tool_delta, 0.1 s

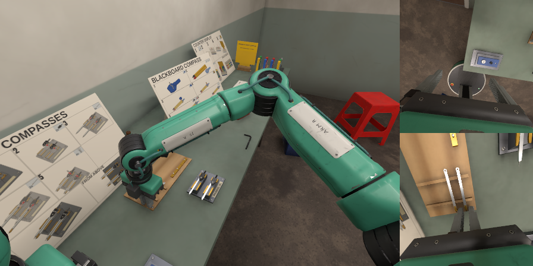R -161 553 369, -1 100 0, 89 1 -46, 12. L -167 341 41, 0 100 0, 46 0 89, 110. Base. Camera 579, 0 61 79, 100 0 0

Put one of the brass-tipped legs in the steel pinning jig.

R500500500500500499488 L500500500500500500500 B500500500
